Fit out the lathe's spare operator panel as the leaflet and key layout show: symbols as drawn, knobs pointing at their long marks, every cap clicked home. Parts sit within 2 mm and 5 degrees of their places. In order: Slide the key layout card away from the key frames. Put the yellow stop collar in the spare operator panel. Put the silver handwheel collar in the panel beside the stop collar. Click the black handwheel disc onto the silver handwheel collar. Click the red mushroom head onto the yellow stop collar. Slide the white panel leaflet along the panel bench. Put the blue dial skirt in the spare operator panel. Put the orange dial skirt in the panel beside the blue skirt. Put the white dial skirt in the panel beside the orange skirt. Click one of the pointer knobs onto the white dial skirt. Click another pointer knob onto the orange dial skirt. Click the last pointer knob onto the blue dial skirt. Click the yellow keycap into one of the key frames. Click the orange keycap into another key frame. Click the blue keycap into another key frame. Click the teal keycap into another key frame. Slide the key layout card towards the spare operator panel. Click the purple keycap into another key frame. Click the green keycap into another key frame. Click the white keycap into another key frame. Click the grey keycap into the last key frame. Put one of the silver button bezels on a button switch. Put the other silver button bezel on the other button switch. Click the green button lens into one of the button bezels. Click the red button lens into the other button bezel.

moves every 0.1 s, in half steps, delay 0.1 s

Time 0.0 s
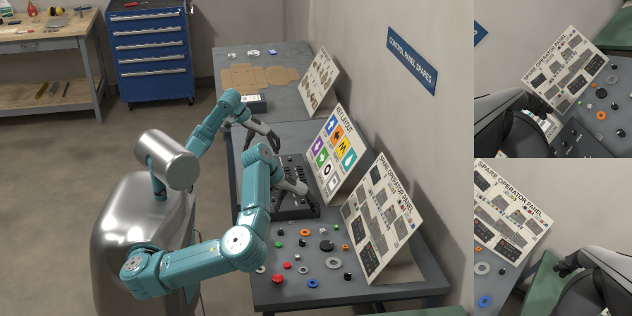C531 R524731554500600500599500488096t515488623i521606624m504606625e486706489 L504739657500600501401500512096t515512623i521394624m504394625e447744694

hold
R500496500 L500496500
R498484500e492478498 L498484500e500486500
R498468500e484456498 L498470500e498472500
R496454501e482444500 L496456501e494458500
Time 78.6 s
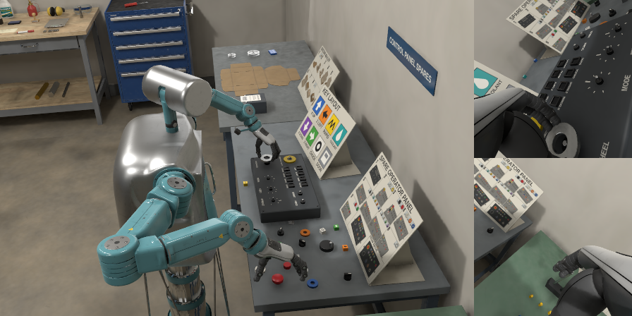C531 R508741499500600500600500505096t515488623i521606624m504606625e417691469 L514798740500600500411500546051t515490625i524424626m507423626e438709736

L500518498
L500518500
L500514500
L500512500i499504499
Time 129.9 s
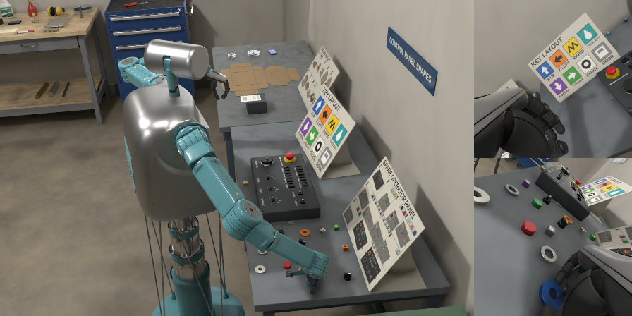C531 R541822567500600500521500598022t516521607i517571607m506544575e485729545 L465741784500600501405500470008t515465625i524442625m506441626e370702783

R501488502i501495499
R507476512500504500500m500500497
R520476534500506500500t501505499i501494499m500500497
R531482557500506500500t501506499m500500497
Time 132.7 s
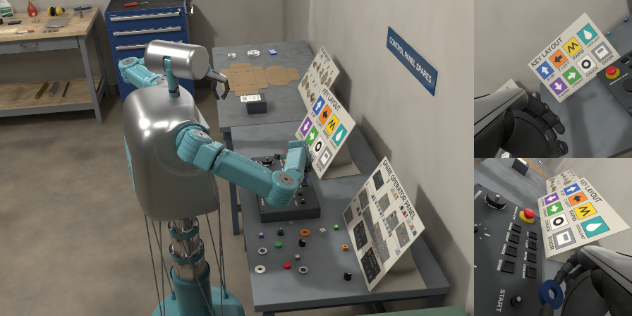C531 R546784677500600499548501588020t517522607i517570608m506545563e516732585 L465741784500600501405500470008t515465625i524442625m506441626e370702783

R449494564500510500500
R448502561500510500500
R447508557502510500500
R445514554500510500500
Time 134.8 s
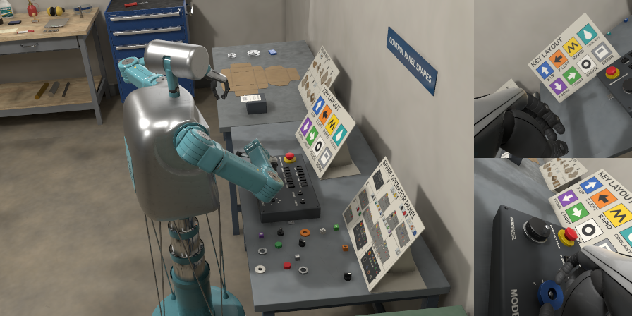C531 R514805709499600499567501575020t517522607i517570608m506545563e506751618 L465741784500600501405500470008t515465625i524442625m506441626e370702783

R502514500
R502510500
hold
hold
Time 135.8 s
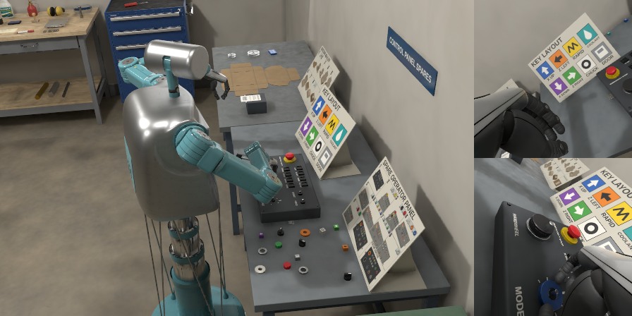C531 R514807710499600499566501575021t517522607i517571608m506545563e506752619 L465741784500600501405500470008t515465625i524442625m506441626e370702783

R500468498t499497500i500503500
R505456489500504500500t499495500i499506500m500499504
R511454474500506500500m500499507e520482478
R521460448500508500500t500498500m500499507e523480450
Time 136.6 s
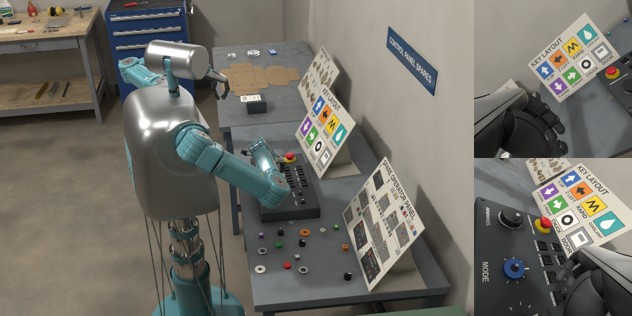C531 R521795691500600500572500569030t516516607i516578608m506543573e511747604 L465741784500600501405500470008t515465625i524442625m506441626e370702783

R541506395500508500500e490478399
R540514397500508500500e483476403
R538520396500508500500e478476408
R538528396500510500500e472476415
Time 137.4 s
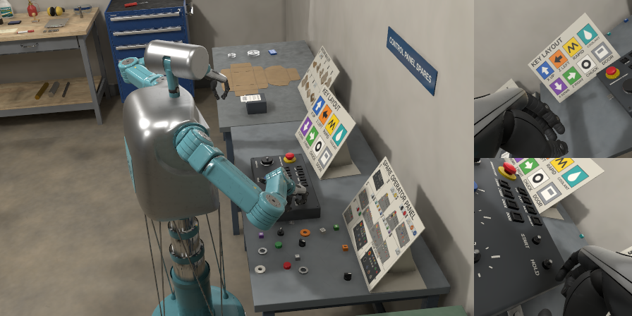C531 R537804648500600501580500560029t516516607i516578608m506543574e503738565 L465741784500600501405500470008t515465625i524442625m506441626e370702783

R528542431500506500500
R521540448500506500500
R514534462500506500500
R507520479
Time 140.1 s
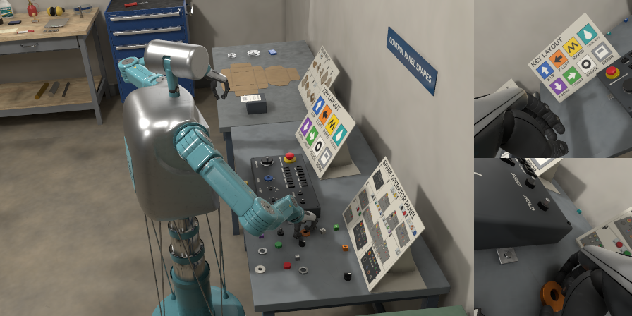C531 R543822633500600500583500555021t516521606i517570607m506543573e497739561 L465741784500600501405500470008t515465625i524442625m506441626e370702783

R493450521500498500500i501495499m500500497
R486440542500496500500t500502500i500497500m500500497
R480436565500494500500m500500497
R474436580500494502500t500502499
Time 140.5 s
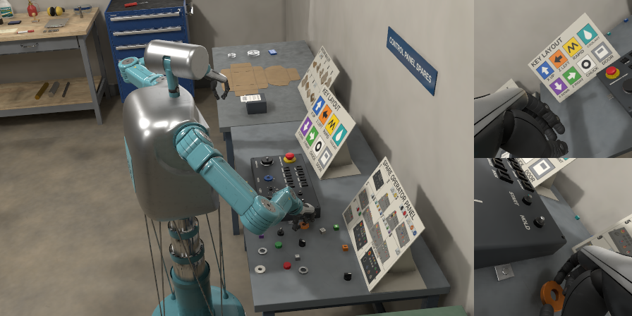C531 R542813638500600500583499556020t516522607i517570608m506543569e498737560 L465741784500600501405500470008t515465625i524442625m506441626e370702783

R467442591500496502500m500501498
R460454595500496500500e534520562
R453470600
R450482601500500500500
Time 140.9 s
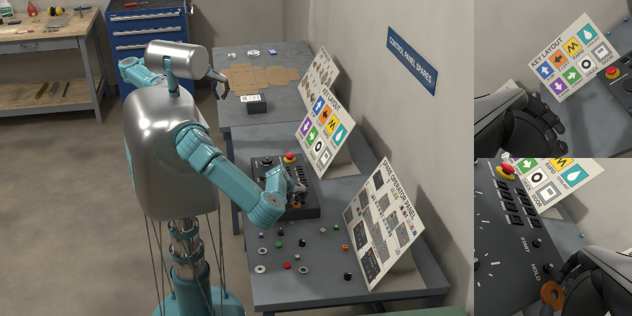C531 R535801656500600500581500559020t516522607i517570608m506544566e504740569 L465741784500600501405500470008t515465625i524442625m506441626e370702783

R444494601500502500500m500500501
R443504597500504500500i501496498e506542598
R446512585500506500500e498536590
R453514573m500500499
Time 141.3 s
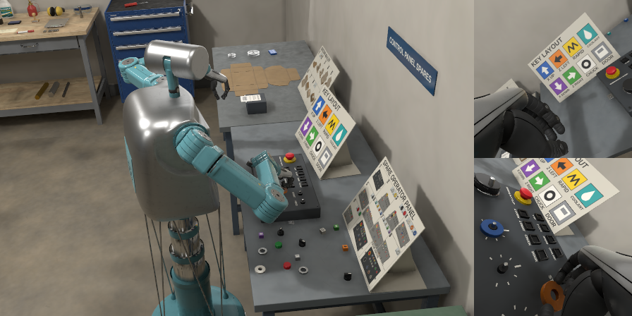C531 R524799676500600500581500558020t516522607i517570608m506544567e507748588 L465741784500600501405500470008t515465625i524442625m506441626e370702783

R459514556500504500500t500503499
R469512542500504500500m500500498
R482506524
hold
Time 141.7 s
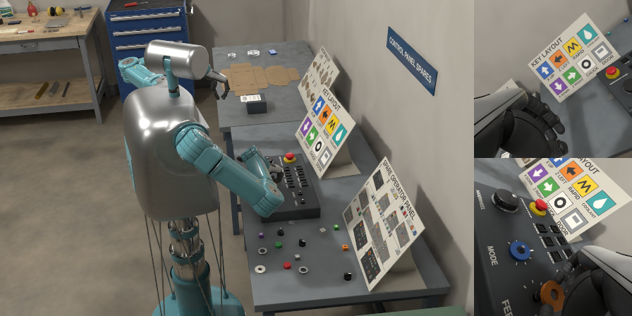C531 R515802689500600500583500555020t516522607i517570607m506544566e505754602 L465741784500600501405500470008t515465625i524442625m506441626e370702783

hold
hold
hold
R500506500
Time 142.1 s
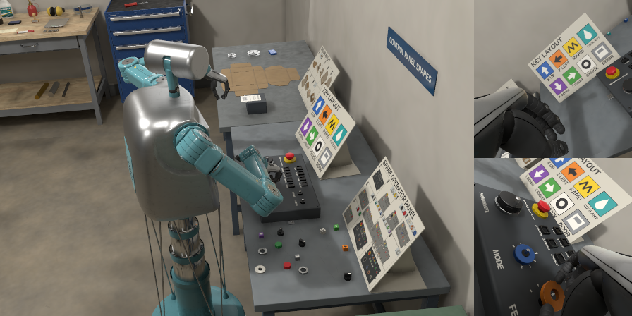C531 R514802690500600500584500555020t516522607i517570607m506544565e505754603 L465741784500600501405500470008t515465625i524442625m506441626e370702783

R498510500
R499516498
R500518500
R500520500
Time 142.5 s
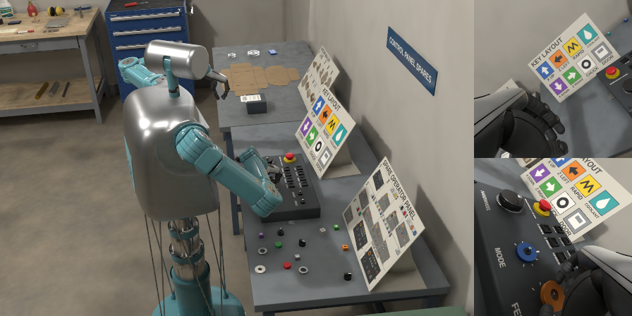C531 R514804690500600500583500555020t516522607i517570607m506544565e504755603 L465741784500600501405500470008t515465625i524442625m506441626e370702783

R500518500
R500512500
R500508500
hold
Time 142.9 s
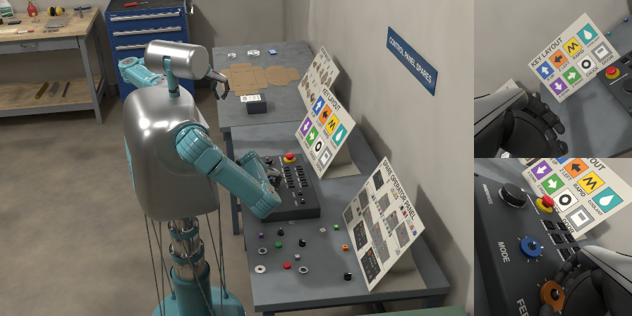C531 R514808690500600500583500555020t516522607i517570607m506544565e503756603 L465741784500600501405500470008t515465625i524442625m506441626e370702783

R500502500
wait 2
Rt500501499i500498499
R500500500t500499500i500499500
Ri500501500
R500496500t500498500i500502500
R500482500t500498500i500503500
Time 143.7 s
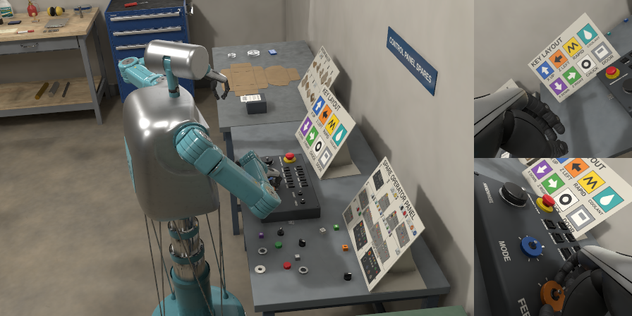C531 R514808690500600500583500555021t516521607i517571607m506544565e503756603 L465741784500600501405500470008t515465625i524442625m506441626e370702783

R501466496500504500500t500497500i500503500e513488499
R502462474500516500500t499496500i499505500m500499503e509490488
R505468446500530500500m500500506e499498471
R507476421500538500500m500500506e491502452
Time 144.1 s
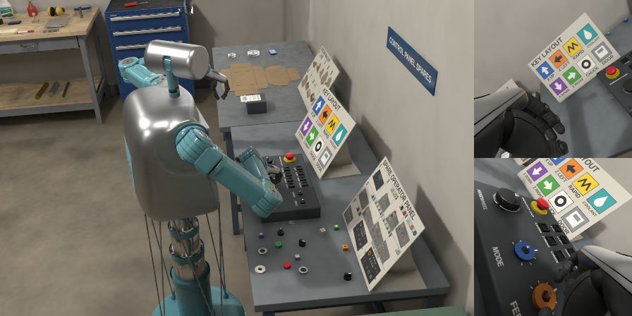C531 R514802688500600500586500551027t516518607i517575607m506544566e504755602 L465741784500600501405500470008t515465625i524442625m506441626e370702783

R505480404498540500500t500499500m500500505e486502441
R503488398498540500500m500500504e481500434
R499494397500540500500e478498431
R495500396500540500500e474498432
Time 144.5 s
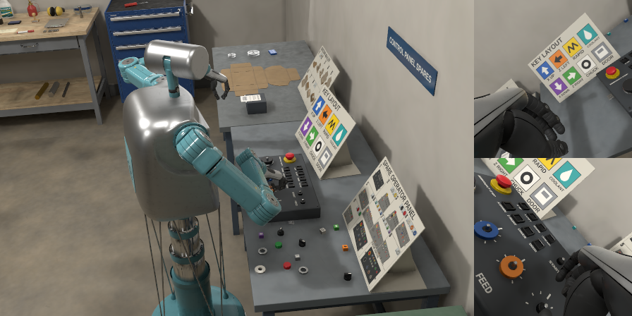C531 R515798669500600500597500526029t516516607i516577607m506544573e502755590 L465741784500600501405500470008t515465625i524442625m506441626e370702783

R491504395498540500500e469496433
R486510398498540500500e467494434
R484514399498540500500e464490436
R481518401500540500500e462488437
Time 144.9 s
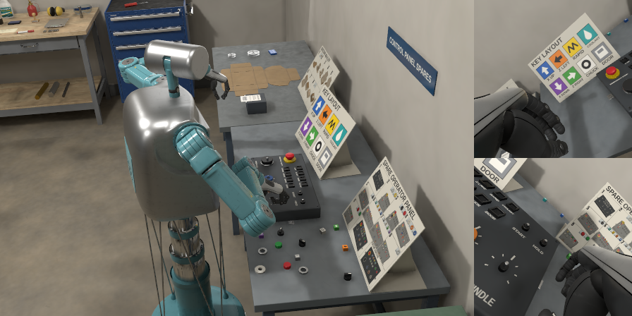C531 R514799648500600500600500497030t516516607i516577607m506544574e495754575 L465741784500600501405500470008t515465625i524442625m506441626e370702783

R478520400500542502500e460484438
R475524401500542502500e459480440
R473526403498540500500e461474443
R470528404498540500500
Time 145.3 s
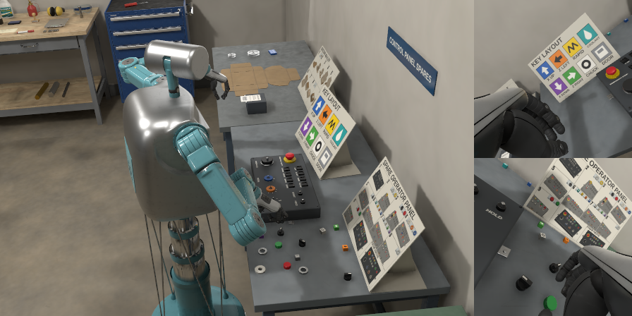C531 R509803627500600501595501468030t516516607i516577607m506544574e487750562 L465741784500600501405500470008t515465625i524442625m506441626e370702783

R470528404498540500500
R470528404498540500500
R472526406500540500500
R472524415500538500500
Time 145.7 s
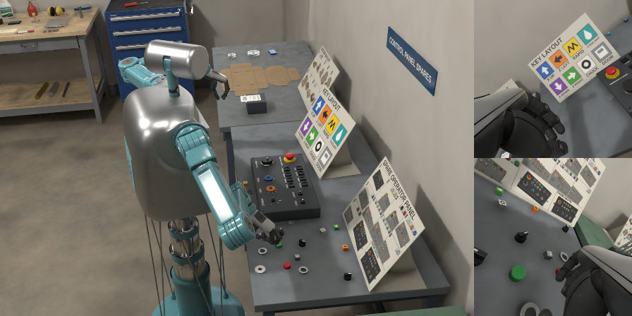C531 R503809607500600500581500442030t516516607i516577607m506544574e479744551 L465741784500600501405500470008t515465625i524442625m506441626e370702783

R476522424500538500500
R480516439500536502500
R487512453498534501500
R494506476498522500500
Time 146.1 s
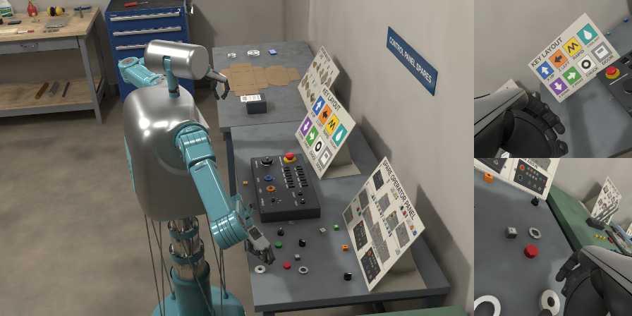C531 R498813591500600501562500422030t516516607i516577607m506544574e475737544 L465741784500600501405500470008t515465625i524442625m506441626e370702783

R498502491
hold
hold
R500512498500498502500
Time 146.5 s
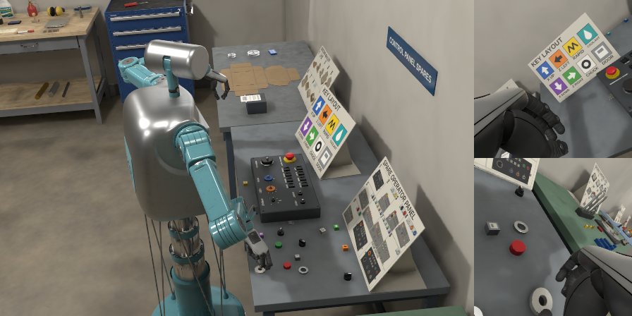C531 R497814587501600500555500416030t516516607i516577607m506544574e474736544 L465741784500600501405500470008t515465625i524442625m506441626e370702783

R499524496e505504503
R499530498
R500530498
R500528500
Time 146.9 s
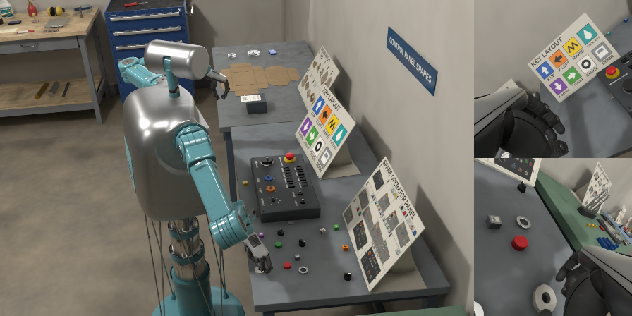C531 R497818587500600500555500417030t516516607i516577607m506544574e475737544 L465741784500600501405500470008t515465625i524442625m506441626e370702783

R500522500
R500512500
hold
hold
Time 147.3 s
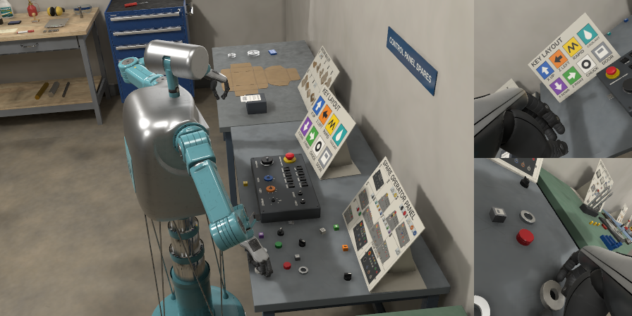C531 R497822587500600500555500417029t515517607i516578607m506544574e474739545 L465741784500600501405500470008t515465625i524442625m506441626e370702783

Rt501502500i500498501
Rt501505500i500495501
hold
Rt501505500i501495500
R498504501i501495500
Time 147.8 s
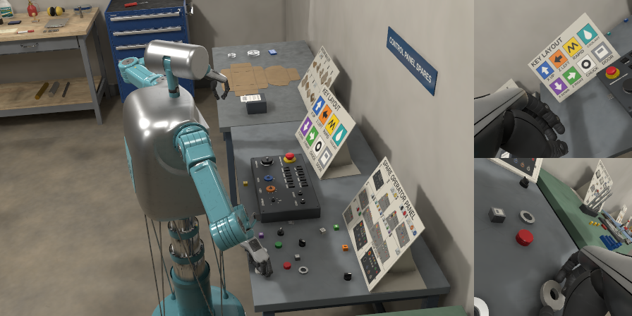C531 R497822586500600499555499417023t516521606i516574607m506544574e474739545 L465741784500600501405500470008t515465625i524442625m506441626e370702783

hold
Rt500497500i500500501
Rt500499500i500498500m500500499
R500500502t500502499i500497499m500500497
R500488502501498502500t500505499i500496499
R504474507502494500500t500505499i500495499m500500497
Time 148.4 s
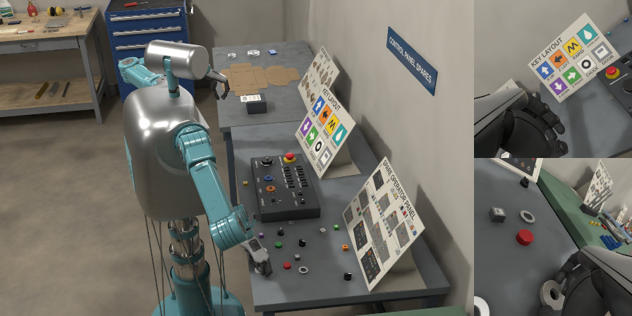C531 R497822587500600500555500417022t516521606i517571607m506544573e474739545 L465741784500600501405500470008t515465625i524442625m506441626e370702783

R518468525500486500500t501506499i501494499m500500497
R534468547500480500500m500500497
R547468567500476500500m500500497
R554466581500474500500m500500497
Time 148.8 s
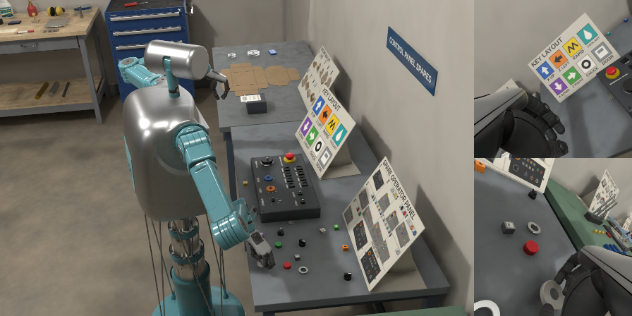C531 R501816592499600500562501422020t517522606i517570608m506544569e476739546 L465741784500600501405500470008t515465625i524442625m506441626e370702783

R552466591500472500500i501494498m500500497
R547466594500470500500e542536554
R539466598500468500500m500500497
R535468601500468500500
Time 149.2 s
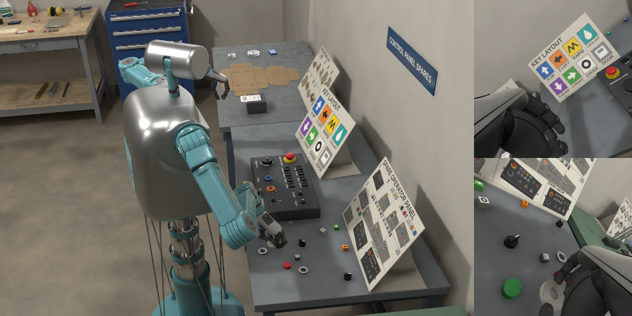C531 R511809610499600500577501436020t517522606i517570608m506544565e483747555 L465741784500600501405500470008t515465625i524442625m506441626e370702783

R525472605500466500500
R519476606502464499500
R510480608502462499500e537520573
R504484610500462500500e538516578
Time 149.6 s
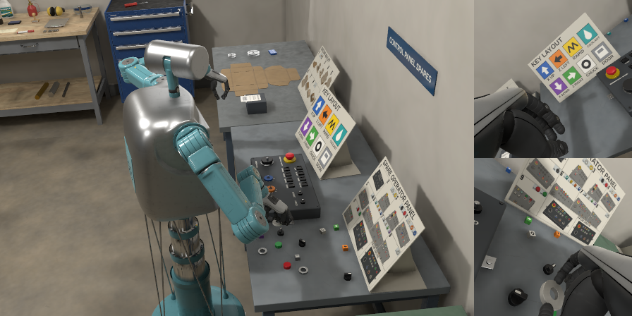C531 R517803632499600500590501457020t517523606i517570608m506544563e491754570 L465741784500600501405500470008t515465625i524442625m506441626e370702783

R500492609500462500500e532514578
R496498606502464500500e523512574
R492502597502466500500e519508564
R492504582502468500500
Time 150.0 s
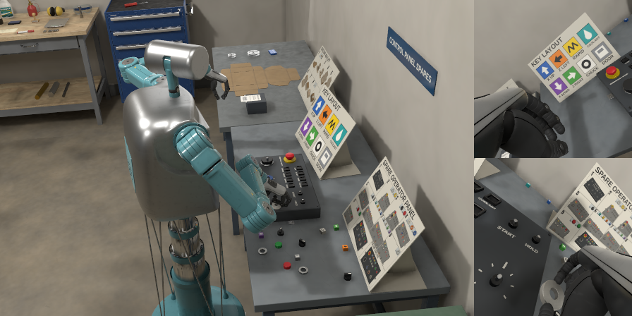C531 R517801654499600499598501482020t517523606i517570608m506544563e498757586 L465741784500600501405500470008t515465625i524442625m506441626e370702783

R492506566502470500500
R494506548502474499500
R496504526502484499500
hold
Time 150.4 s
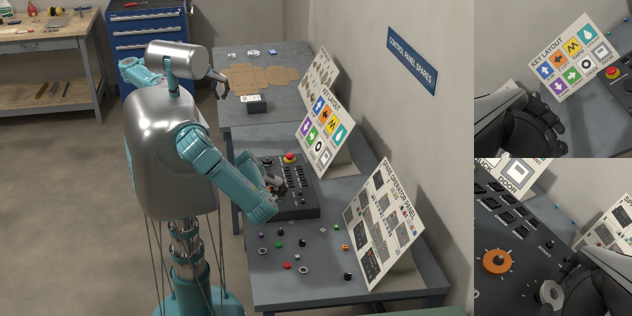C531 R515802669500600500600501504020t517523606i517570608m506544563e500758595 L465741784500600501405500470008t515465625i524442625m506441626e370702783

R500500502
hold
hold
R502504499
R503510497
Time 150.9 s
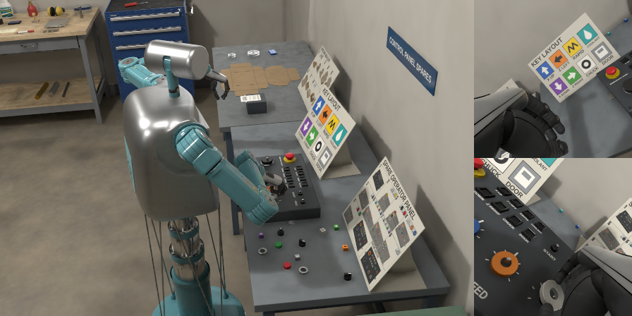C531 R515802670500600500600500506020t517523606i517570608m506544563e500758596 L465741784500600501405500470008t515465625i524442625m506441626e370702783

R501516496t499505499m500501499
R500520498
R500520500
R500518500
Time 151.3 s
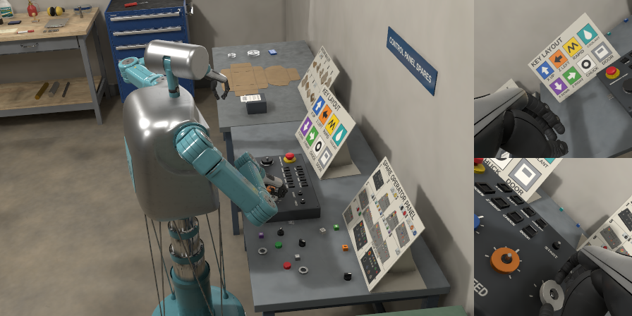C531 R515805670500600500600500506020t517523607i517570608m506545562e499758595 L465741784500600501405500470008t515465625i524442625m506441626e370702783

R500512500
R500508500
hold
hold
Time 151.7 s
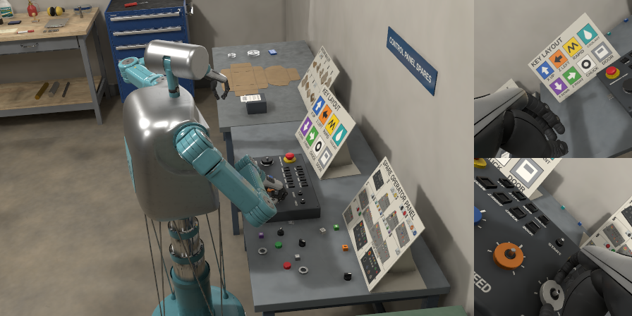C531 R516808670500600500600500506020t516523607i517570608m506545562e499759595 L465741784500600501405500470008t515465625i524442625m506441626e370702783

Rt500504499i501495498
R498500500t500501500i500498500
Rt500499500i500501500
R500498500t500498500i500501500
R500490500t500498500i500502500
R500478500t500497500i500502500e512490503
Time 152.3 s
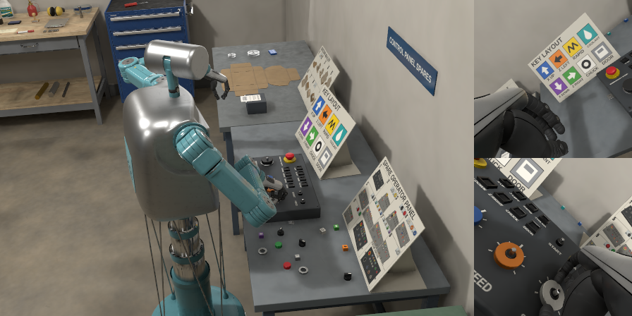C531 R515808670500600500600500506022t516521607i517572608m506545562e499759595 L465741784500600501405500470008t515465625i524442625m506441626e370702783

R502466500t499495501i499506500m500499502
R502460500t499496500m500499506
R500460500498500501500m500500507
R500466500m500500506
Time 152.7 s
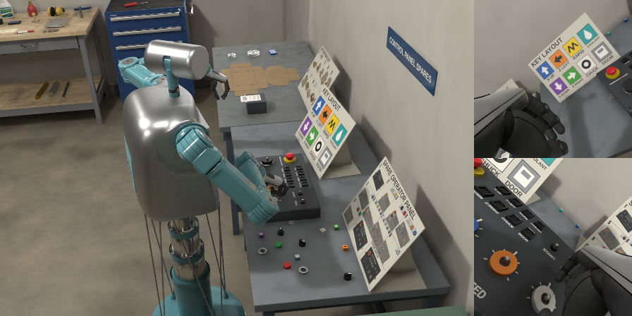C531 R515802670500600501600500506029t516516607i516577608m506544565e501757595 L465741784500600501405500470008t515465625i524442625m506441626e370702783

R500480500m500500506
hold
hold
Rm500500501
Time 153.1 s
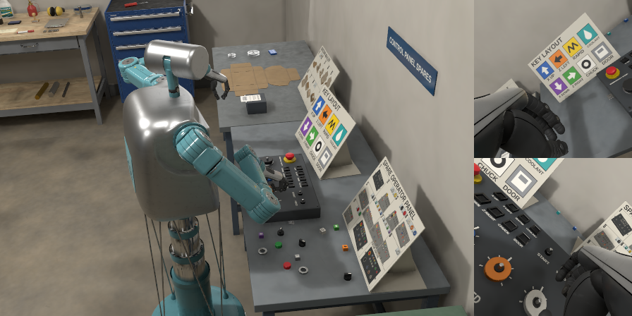C531 R515797669499600500600501506030t516516607i516578608m506544573e502756596 L465741784500600501405500470008t515465625i524442625m506441626e370702783

hold
Rt501500501i500501502
Rt502496508i499507510
Rt503487515i498517516m500500501
Rt499478515i499521513
Rt498478508i501515506
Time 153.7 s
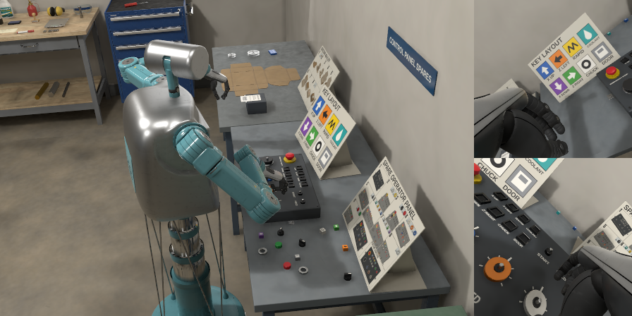C531 R515797669499600499600501506046t518507619i514592622m506544574e502756596 L465741784500600501405500470008t515465625i524442625m506441626e370702783

Ri501507500
Rt499493499i501504499
hold
hold
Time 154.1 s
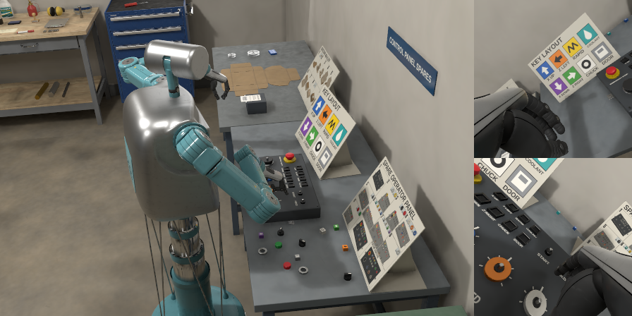C531 R515797670499600500600501506070t515488623i515603625m506544575e502756596 L465741784500600501405500470008t515465625i524442625m506441626e370702783

hold
R510486484t500505501i500494501
R521476464502502500500t500511502i500489502
R535476441502504500500t500515501i500489501
